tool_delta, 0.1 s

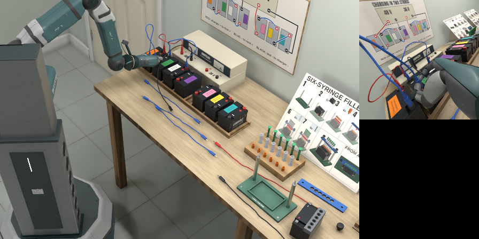R -89 1325 1846, 28 43 86, 95 -2 -31, 1, tips 18 35 106, 19 56 108, 6 46 63. Base. Camera 2226, 1 68 73, 100 -2 0

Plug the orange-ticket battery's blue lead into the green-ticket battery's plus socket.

R497500501500500500499t502508496i500492496m500500500 B500500500
